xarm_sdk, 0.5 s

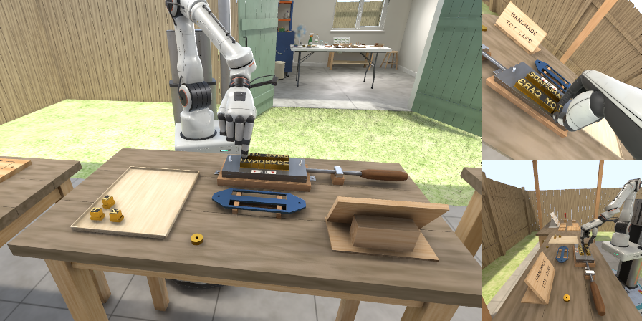R 507 122 922, 11 -5 -99, 96 -24 12, 4, tips 22 50 176, 22 87 178, 9 64 89, -14 61 80, -31 59 72. Base. Camera 1246 -40 1294, -86 17 -47, 20 98 -1
arm.set_servo_cartesian([507.4, 122.2, 921.9, 173.0, 0.9, 75.7])
arm.set_gripper_position(27)
arm.move_thumb(22.5, 49.7, 176.4)
arm.move_index(21.8, 86.9, 178.1)
arm.move_middle(9.5, 63.7, 89.2)
arm.move_ring(-14.3, 60.8, 79.5)
arm.move_little(-31.3, 59.5, 72.3)
base.move(0.0, 0.0, 0.0)

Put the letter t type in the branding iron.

arm.set_servo_cartesian([515.7, 111.2, 946.6, 173.4, -1.1, 75.6])
arm.set_gripper_position(0)
arm.move_thumb(22.3, 60.2, 172.6)
arm.move_index(23.3, 74.9, 174.8)
arm.move_middle(9.4, 63.9, 89.3)
arm.move_ring(-14.5, 61.2, 79.0)
arm.move_little(-30.8, 59.4, 72.4)
base.move(0.0, 0.1, 0.0)
